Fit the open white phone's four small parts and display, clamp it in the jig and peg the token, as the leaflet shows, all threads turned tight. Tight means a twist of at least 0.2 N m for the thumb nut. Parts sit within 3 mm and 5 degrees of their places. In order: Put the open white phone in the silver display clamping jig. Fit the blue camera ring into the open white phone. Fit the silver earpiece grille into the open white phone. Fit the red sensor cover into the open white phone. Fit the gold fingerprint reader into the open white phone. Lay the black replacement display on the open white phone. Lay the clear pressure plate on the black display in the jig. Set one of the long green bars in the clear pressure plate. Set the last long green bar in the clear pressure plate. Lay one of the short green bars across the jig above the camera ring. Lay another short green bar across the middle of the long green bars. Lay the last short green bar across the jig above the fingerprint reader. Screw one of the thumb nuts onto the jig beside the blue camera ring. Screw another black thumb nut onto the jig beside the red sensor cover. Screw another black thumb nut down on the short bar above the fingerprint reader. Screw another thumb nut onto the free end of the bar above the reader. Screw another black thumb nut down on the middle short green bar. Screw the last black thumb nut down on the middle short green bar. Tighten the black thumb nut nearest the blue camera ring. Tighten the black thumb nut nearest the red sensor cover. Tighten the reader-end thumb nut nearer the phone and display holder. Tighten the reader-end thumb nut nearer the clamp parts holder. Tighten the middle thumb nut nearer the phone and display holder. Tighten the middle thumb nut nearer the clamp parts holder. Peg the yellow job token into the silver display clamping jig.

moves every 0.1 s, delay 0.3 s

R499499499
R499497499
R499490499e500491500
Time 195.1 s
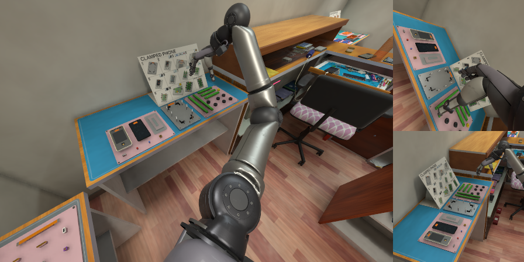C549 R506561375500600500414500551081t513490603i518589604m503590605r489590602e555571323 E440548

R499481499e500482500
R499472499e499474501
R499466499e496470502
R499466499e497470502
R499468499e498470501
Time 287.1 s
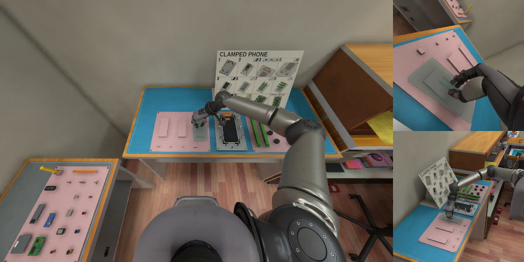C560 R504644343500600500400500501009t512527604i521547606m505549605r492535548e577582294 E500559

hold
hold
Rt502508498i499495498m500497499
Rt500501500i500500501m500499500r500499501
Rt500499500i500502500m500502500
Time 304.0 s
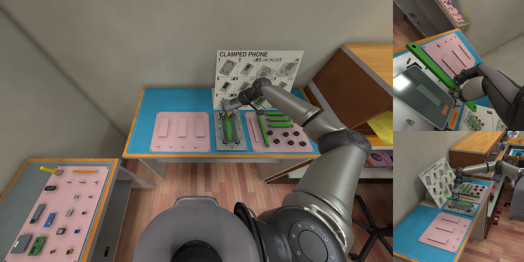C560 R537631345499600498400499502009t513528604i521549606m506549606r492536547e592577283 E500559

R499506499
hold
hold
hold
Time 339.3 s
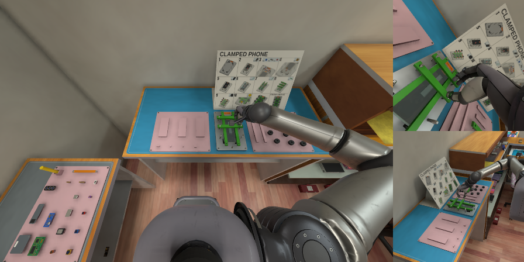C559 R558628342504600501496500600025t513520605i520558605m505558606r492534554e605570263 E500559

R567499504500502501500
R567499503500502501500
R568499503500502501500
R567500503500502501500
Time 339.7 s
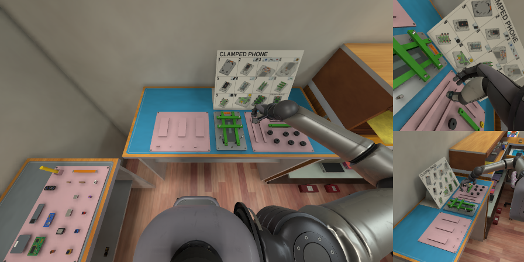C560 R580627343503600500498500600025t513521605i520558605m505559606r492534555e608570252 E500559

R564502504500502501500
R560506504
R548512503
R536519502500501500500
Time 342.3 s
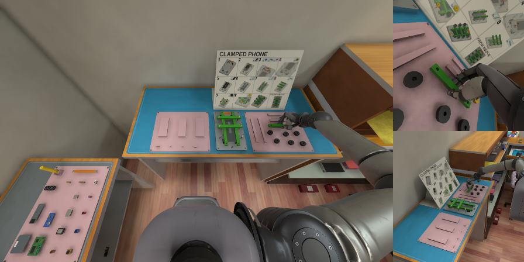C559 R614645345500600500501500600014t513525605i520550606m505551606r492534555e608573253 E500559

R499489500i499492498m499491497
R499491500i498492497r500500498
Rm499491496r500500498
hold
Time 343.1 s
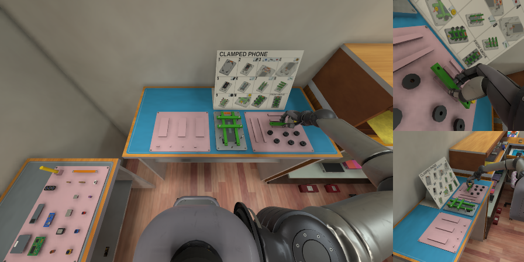C560 R614642345500600500501500600011t513527604i519551605m505550605r492534550e608572252 E500559

R499491499
R497480499
R494468499r500501499
R485461497
R474460493500499499500
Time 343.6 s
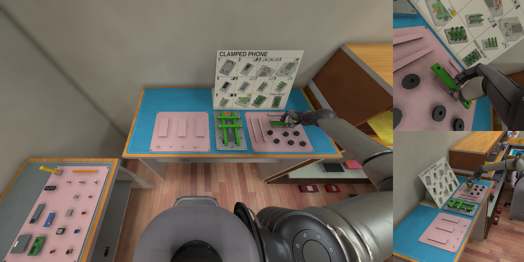C560 R614640345500600500501500600011t513527604i519551605m505550605r492535548e608572251 E500559

R460467489
R448478486
R439488484500499499500
R434494483
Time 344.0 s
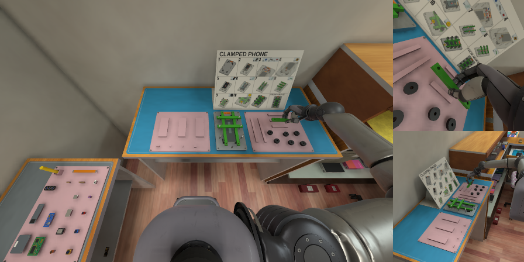C560 R607628343500600500500500600011t513527604i519551605m505550605r492536547e609571246 E500559

R433498482
R433499482499498500500
R432499482
R432499482
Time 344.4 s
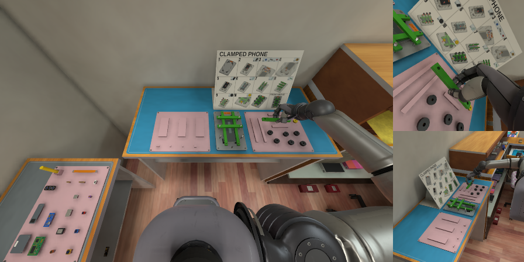C559 R590625339501600500500500600011t513527604i519551605m505550605r492536547e609571244 E500559

R432499482500499499500
R433500482500499499500
R437502484
R445505486500499500500e491496533
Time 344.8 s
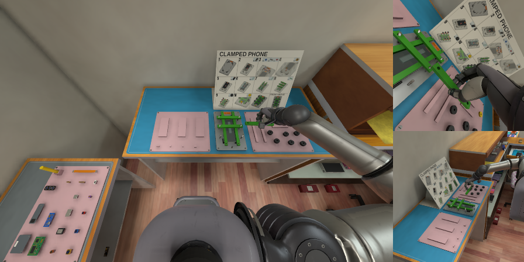C559 R566625332502600499498501600011t513527604i519551605m505550605r492536547e609570248 E500559

R458510489e493501527
R472517492e493504520
R484520495
R492521497
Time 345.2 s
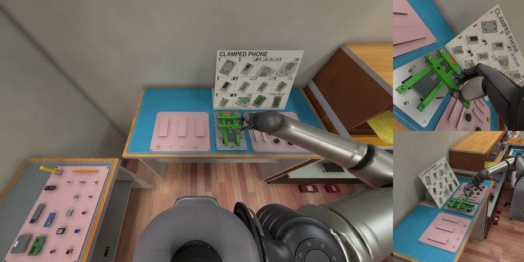C560 R549625328503600500497500600011t513527604i519551605m505550605r492536547e606569258 E500559

R496516499500499500500
Rt500517494m500492497r500501499
hold
hold
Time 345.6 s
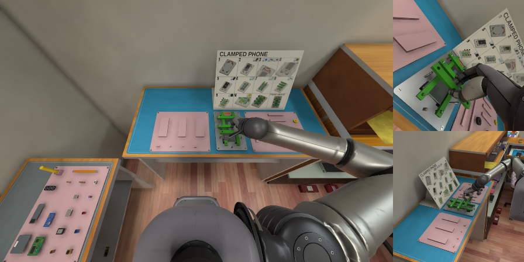C560 R544632326503600500497500600011t513527604i519551605m505550605r492536547e605570262 E500559

hold
hold
hold
R500500500
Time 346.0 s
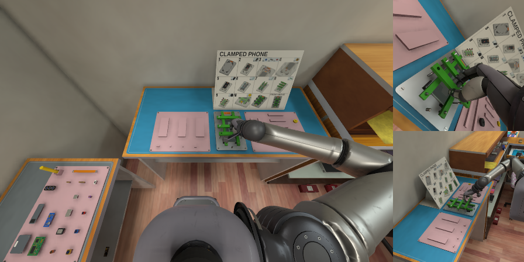C560 R544633326503600500496500600011t512527604i519551605m505551606r492537546e605570262 E500559

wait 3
R499500500500501500500
R500501500500502500500
hold
hold
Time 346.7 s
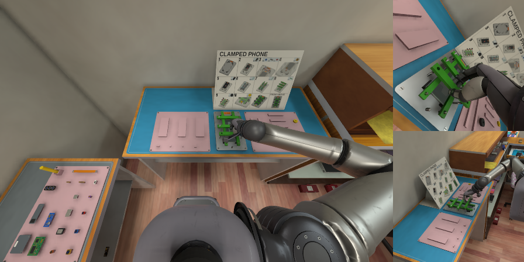C560 R544634326503600500496500600011t512527604i519551605m505551606r492537546e605570262 E500559

R499500500500501500500
hold
hold
hold
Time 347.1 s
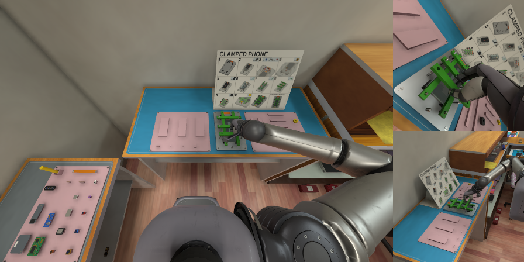C560 R544634327503600500498501600011t512527604i519551605m505551606r492537546e605570263 E500559

R499500500500500499500
R498501500
R498503500
R499506500
R499508500
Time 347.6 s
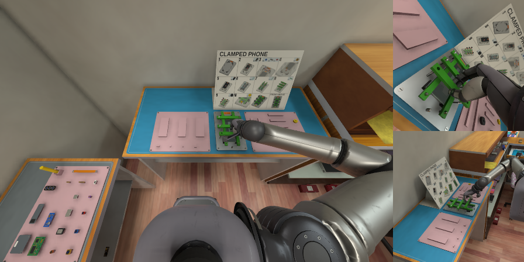C559 R544634327503600500498500600011t512527604i519551605m505551606r492537546e604570263 E500559

R499509500t502517494i500492498
R499510500
R499509499
hold
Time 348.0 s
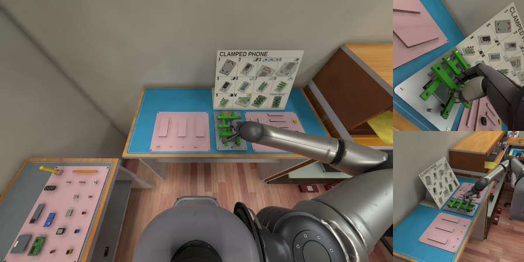C559 R544637327503600500498501600011t513527604i519551605m505551606r492537546e604571264 E500559

R499503500
hold
R499500500
hold
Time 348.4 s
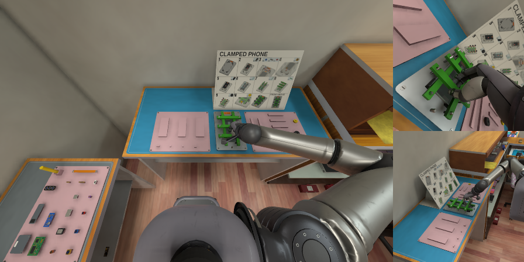C560 R544639327503600500498501600011t513527604i521551606m505551606r492537546e604572264 E500559

hold
Rt501509497i499496498m500495498
Rt500499500i500499500m500499500
Rt500499500i500502500m500502500
R499498500t500498500i500503500m500503500
R499494500t500497500i500504500m500504500
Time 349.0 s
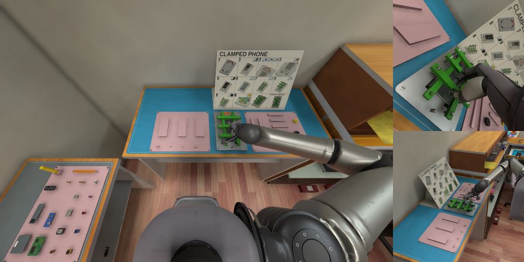C560 R544639327503600500498501600013t513525605i521551606m505551606r492537546e604572264 E500559

R499487500t500496500i500505500m500506500r500499502
R501475500t500497500m500504500r500498505
R505465500500498500500m500503500r500498506
R519466502500494500500t500495500i499506500m500506500r500498505
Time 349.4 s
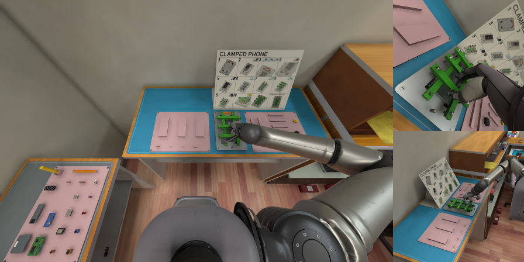C560 R544638327503600499498501600020t513523605i521555605m505555606r492536547e604571264 E500559

R536473505499488500500r500499504
R552484508500484501500m500504499
R561492509500481501500r500500502
R565497510500479501500t500499500
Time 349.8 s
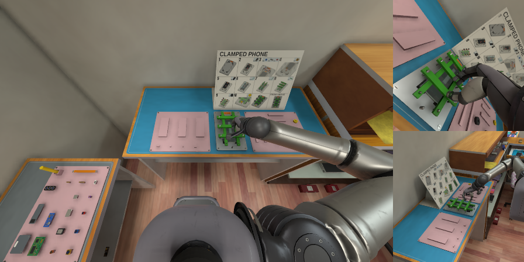C560 R549628327503600499493501600031t513518605i520561606m505562606r492534553e607569257 E500559

R566499510501479501500
R566499511501478501500
R565501510501479501500
R560505509501480500500
